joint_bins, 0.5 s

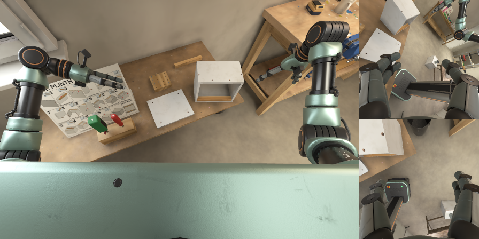R joints 31 31 86 30 -110 87, 559 -426 295, 12 0 -99, 2 -100 0, 126, tips 0 -79 143, 12 78 144, -12 78 145. L joints 14 40 96 103 -95 68, 471 235 367, 1 -88 -48, -65 -37 66, 86, tips 0 57 145, 12 -46 147, -12 -46 147. Torso joints 841. Base. Camera 115 1 820, 42 0 -91, 1 -100 0

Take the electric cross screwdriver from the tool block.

128 128 128 128 128 128 255 128 128 128 128 128 128 128 128 128 124 143 144 87 102 107 121 128 116 128 128 131 128 128 131 128 128 128 128 128
